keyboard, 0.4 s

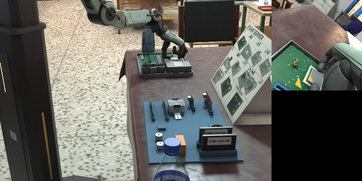R 187 609 1793, 0 100 0, 100 0 5, 21, tips 22 28 129, 23 83 131, 8 54 76, -14 52 67. Base. Camera 1398, -1 40 92, 100 2 0

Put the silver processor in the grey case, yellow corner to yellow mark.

> r31 z6 thumb 0 -4 0 index -1 5 0 middle 0 -1 8 ring 0 -3 8
